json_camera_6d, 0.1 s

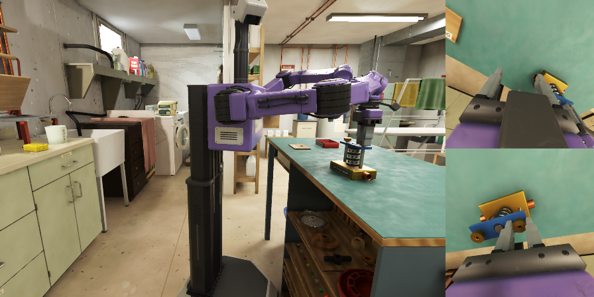R 531 -25 855, 0 98 22, 0 22 -98, 27. L 561 -138 1103, 0 98 21, 45 19 -87, 71. Base. Camera 307, 0 -98 -22
{"right": {"position": [0.531, -0.025, 0.855], "rotation": [1.000, 0.001, 0.002, 0.002, 0.222, -0.975], "gripper": 0.027}, "left": {"position": [0.561, -0.138, 1.103], "rotation": [0.892, -0.095, 0.442, 0.452, 0.192, -0.871], "gripper": 0.071}, "base": [0.000, 0.000, 0.000]}

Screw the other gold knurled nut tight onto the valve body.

{"right": {"position": [0.533, -0.024, 0.853], "rotation": [0.790, 0.136, -0.598, -0.613, 0.175, -0.770], "gripper": 0.000}, "left": {"position": [0.562, -0.138, 1.103], "rotation": [0.892, -0.094, 0.441, 0.451, 0.193, -0.871], "gripper": 0.071}, "base": [0.000, 0.000, 0.000]}
